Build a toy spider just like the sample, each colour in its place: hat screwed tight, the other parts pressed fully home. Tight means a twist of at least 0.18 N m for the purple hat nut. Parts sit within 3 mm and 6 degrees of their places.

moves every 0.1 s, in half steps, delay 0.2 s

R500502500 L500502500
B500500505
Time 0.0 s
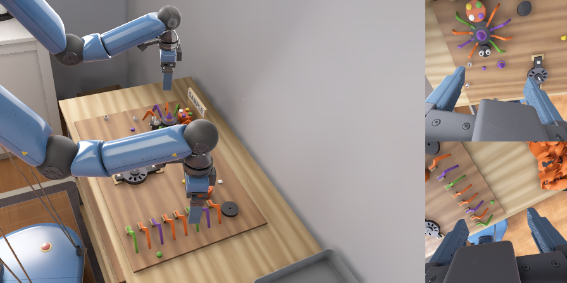C542 R511710420500600500512500401094e434673415 L484712556500600500513500401094e411678533

B502500518
B504500534
B505501549
B505501559
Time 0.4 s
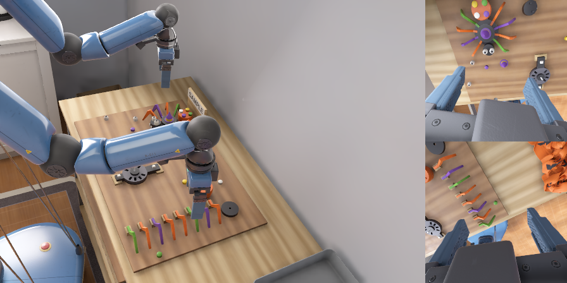C542 R513710426500600500516500401094e436673417 L481712560500600500516500401094e410678534

B506501563
B507501563
B506501558
B504501548
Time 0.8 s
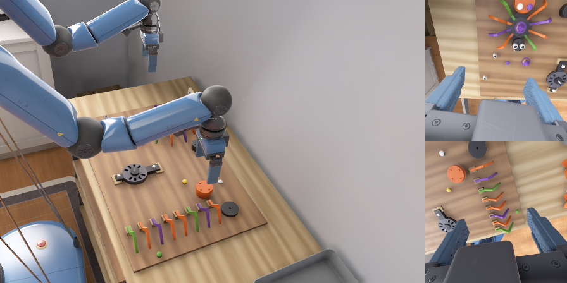C542 R521710461500600500536500407094e447673438 L461712586500600500536500407094e396678546

B503501534
B502500517
hold
hold
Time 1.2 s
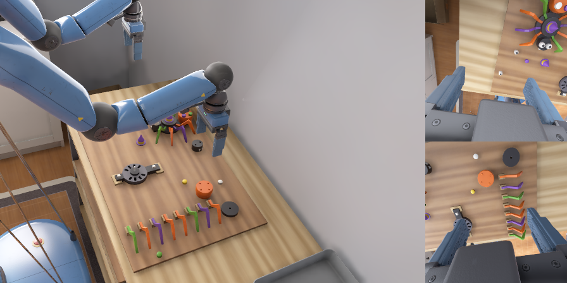C542 R521710480500600500546500411094e451673449 L448712598500600500546500411094e388678551

hold
hold
hold
hold
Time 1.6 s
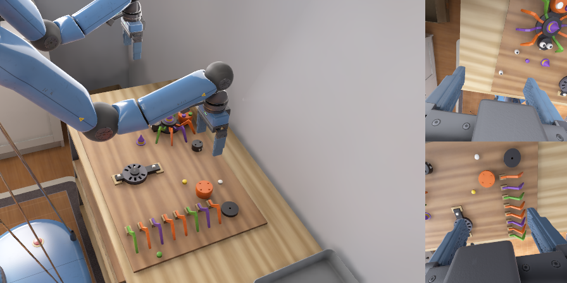C542 R521710479500600500546500411094e451673448 L449712597500600500546500411094e388678551

R500506500 L500508500
R500518500e502516501 L500518500e502516501
R499534497e502534501 L499532497e502534501
R500546500e500542500 L500544500e500542500
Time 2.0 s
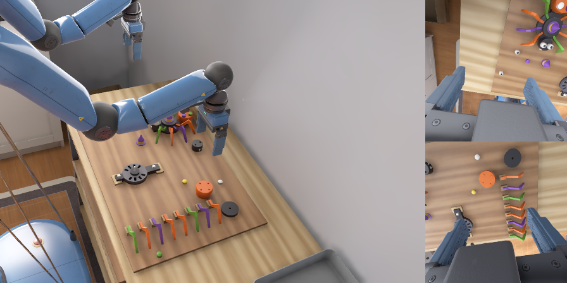C542 R521710479500600500546500411094e451673448 L448713597500600500546500411094e388678551

R502554501e500540500 L502554501e500540500
R500548500e500540500 L500550500e500540500
R498544499e500540500 L498544499e500540500
R498540499e500538500 L498540499e502538501
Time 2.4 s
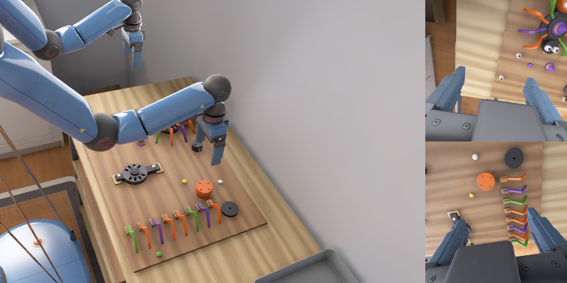C542 R521721479500600500546500411094e450681448 L449723597500600500546500411094e388686550

R498538499e502538501 L500538500e502538501
R500540500e502538501 L500540500e502538501
R500540500e502538501 L500540500e502538501
R500540500e502538501 L500540500e502538501
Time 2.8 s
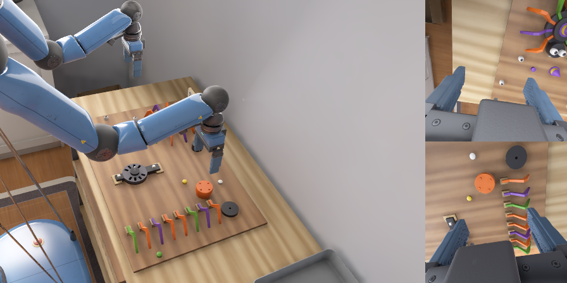C542 R521731479500600500546500411094e450692448 L448733597500600500546500411094e388698550

R500538500e502538501 L500538500e502538501
R500528500e503536502 L500528500e503536502
R500514500e503520502 L500514500e503522502
hold
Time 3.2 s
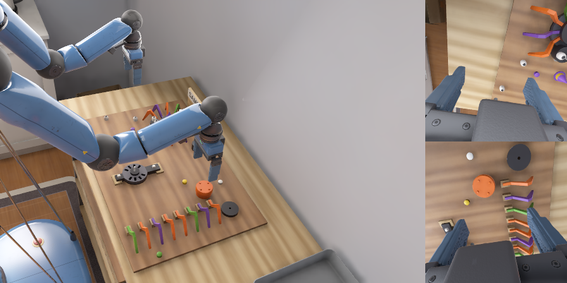C542 R521738479500600500546500411094e450699448 L449741597500600500546500411094e388704550

hold
hold
hold
R493510492500518500460
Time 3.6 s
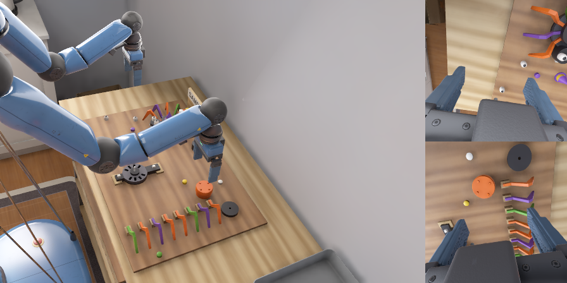C542 R521739479500600500546500411094e451702448 L449741597500600500546500411094e388707551

R486520480500538500460
R475532467500566500460
R466542455500592500500
R461550448500604500460
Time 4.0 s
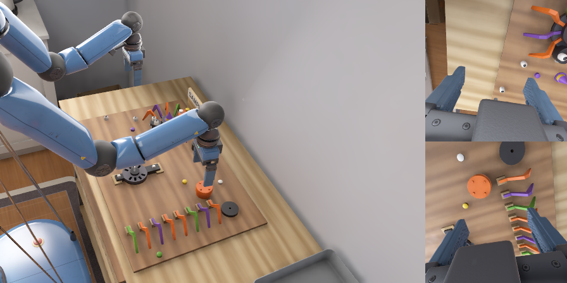C542 R519741476500600500526500403094e449703447 L449741597500600500546500411094e388707551

R460552445500608500460
R460552445500608500460
R463552451500602500500
R471552463500580500500
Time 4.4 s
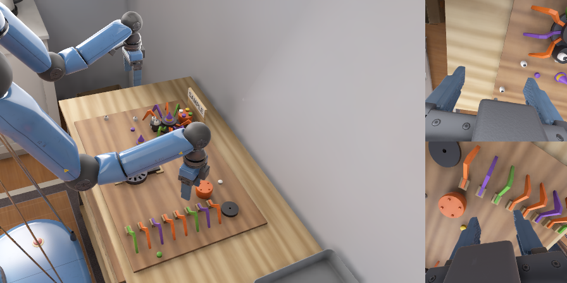C542 R509753463500600500440500420054e435712438 L449741597500600500546500411094e388707551

R480550475500554500500
R491540488500528500500
R498528496
R500516500
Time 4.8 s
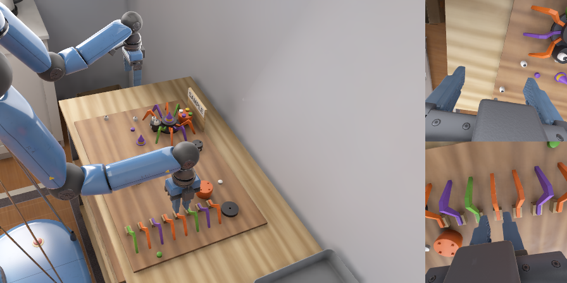C542 R505763457500600500412500453023e429715435 L449741597500600500546500411094e388707551

R500506500
hold
hold
hold
hold
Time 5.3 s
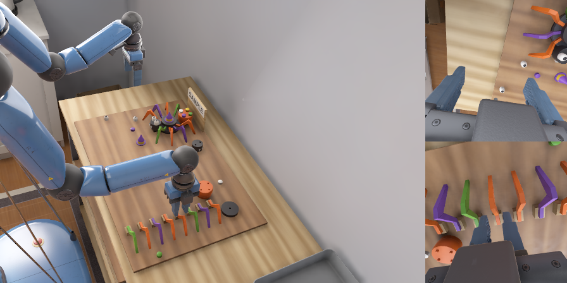C542 R505765457500600500411500454023e428715435 L449741597500600500546500411094e388707551

R500504500
hold
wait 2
R500518500500502500500
R500532500500504500500
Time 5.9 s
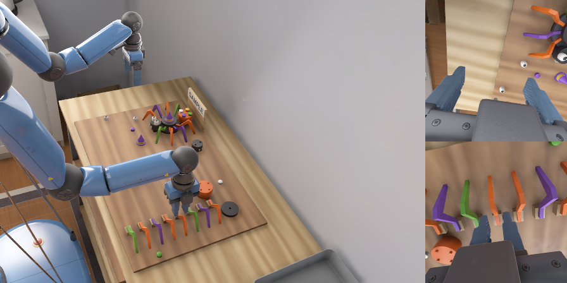C542 R505765457500600500411500454023e428715435 L449741597500600500546500411094e388707551

R500534500
R498530499
R498518499
hold
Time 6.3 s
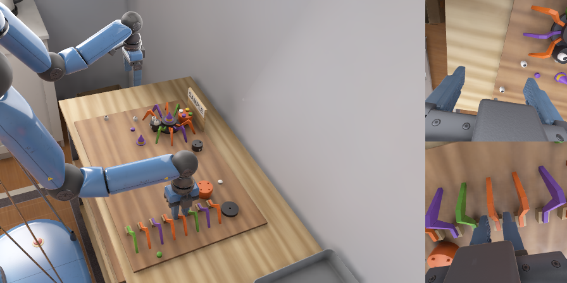C542 R505771457500600500410500456023e428715435 L449741597500600500546500411094e388707551

hold
R500502500498500499477
hold
hold
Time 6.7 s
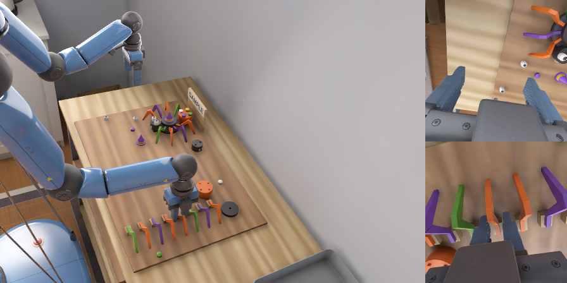C542 R505773457500600500410500456023e428715435 L449741597500600500546500411094e388707551

hold
hold
hold
hold
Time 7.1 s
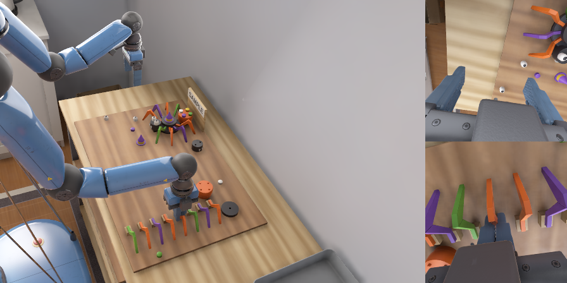C542 R505773457500600499410500456006e428715435 L449741597500600500546500411094e388707551

hold
R500480500
R496452502
R481426517500504500500
R461414533501508503500
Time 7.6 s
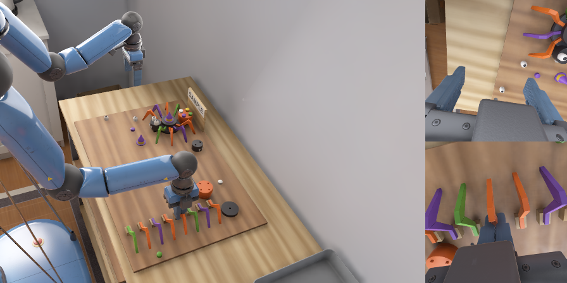C542 R505769457500600500410500456006e428715435 L449741597500600500546500411094e388707551

R438440552501512503500
R419480569500516500500
R407522578500518500500
R406550580501518503500
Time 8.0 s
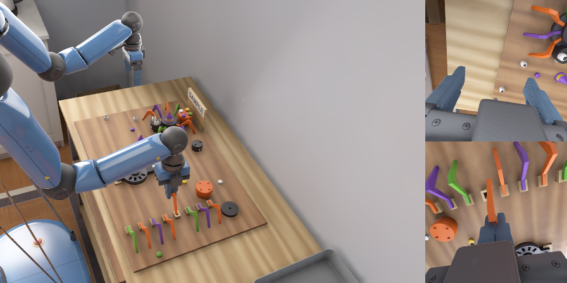C542 R494754466500600500407500463006e424716436 L449741597500600500546500411094e388707551

R408560576502518501500
R415556571502518501500
R434544554502514501500
R459530536502508501500
